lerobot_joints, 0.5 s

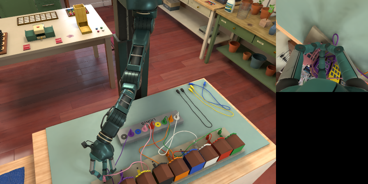R joints 35 58 44 -28 -49 -118, 661 -435 900, 46 -16 -87, -12 96 -24, 3, tips 0 -14 152, 1 1 149, -12 7 152. Torso joints 579. Base. Camera 1028 -444 1708, -66 28 -70, 39 92 0
{"j1.pos": 35.3, "j2.pos": 58.0, "j3.pos": 44.3, "j4.pos": -28.0, "j5.pos": -49.3, "j6.pos": -117.8, "grip.pos": 2, "thumb_x.pos": 0.0, "thumb_y.pos": -13.5, "thumb_z.pos": 151.9, "index_x.pos": 1.5, "index_y.pos": 0.9, "index_z.pos": 149.0, "middle_x.pos": -11.7, "middle_y.pos": 6.8, "middle_z.pos": 152.0, "t1.pos": 579.1, "forward.pos": 0.0, "left.pos": 0.0, "turn_left.pos": 0.0}

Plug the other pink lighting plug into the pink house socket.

{"j1.pos": 35.3, "j2.pos": 58.7, "j3.pos": 41.9, "j4.pos": -28.6, "j5.pos": -48.0, "j6.pos": -116.8, "grip.pos": 0, "thumb_x.pos": 0.0, "thumb_y.pos": -0.5, "thumb_z.pos": 144.9, "index_x.pos": -9.6, "index_y.pos": -5.2, "index_z.pos": 140.9, "middle_x.pos": 5.3, "middle_y.pos": -3.2, "middle_z.pos": 140.9, "t1.pos": 579.0, "forward.pos": 0.0, "left.pos": 0.0, "turn_left.pos": 0.0}
